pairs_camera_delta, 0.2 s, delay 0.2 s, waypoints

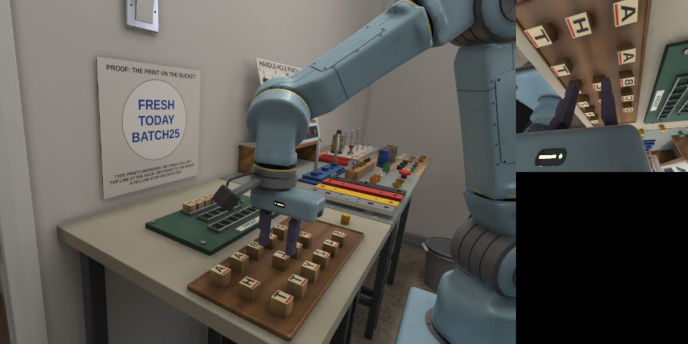R 15 104 493, -8 96 25, -85 -20 49, 35. Camera 291, 8 -96 -25

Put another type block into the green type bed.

position x=+30 y=+20 z=-32 rotation rx=+0.0 ry=+0.6 rz=-0.4
